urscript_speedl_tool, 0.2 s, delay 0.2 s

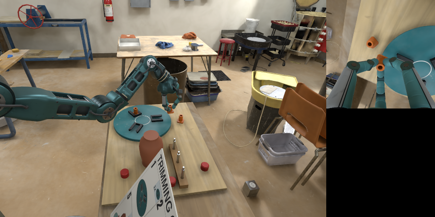R 51 522 795, 14 99 2, -99 14 -5, 14, tips 0 -15 151, 13 8 151, -14 8 152. Base. Camera 608, 2 56 83, 100 -3 0

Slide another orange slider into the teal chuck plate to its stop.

speedl(in_tool([0.007, 0.006, 0.025, 0.00, 0.00, 0.00]), a=5)
rq_move(254)
set_thumb([0.000, 0.000, 0.000])
set_index([0.000, 0.000, 0.000])
set_middle([0.000, 0.000, 0.000])
set_base([0.000, 0.000, 0.00])
